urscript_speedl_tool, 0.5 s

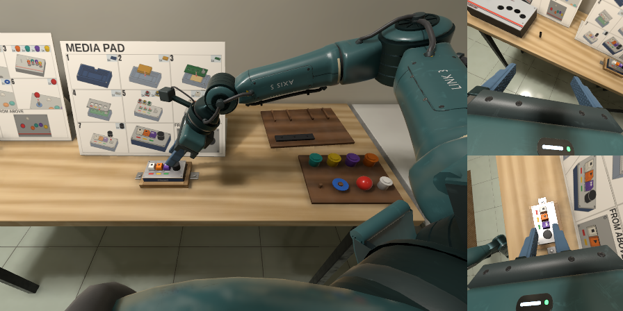R -146 379 378, -60 80 0, 0 0 100, 30. L -517 249 74, -19 64 74, 97 1 25, 110. Base. Head -29 45. Camera 457, 0 71 71, 100 0 0

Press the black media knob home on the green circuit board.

speedl(in_tool([0.087, -0.065, -0.168, 0.00, 0.00, 0.00]), a=5) # right
rq_move(186) # right
speedl(in_tool([0.000, 0.000, 0.000, 0.00, 0.00, 0.00]), a=5) # left
rq_move(0) # left
set_base([0.000, 0.000, 0.000])
set_head([0.00, 0.00])
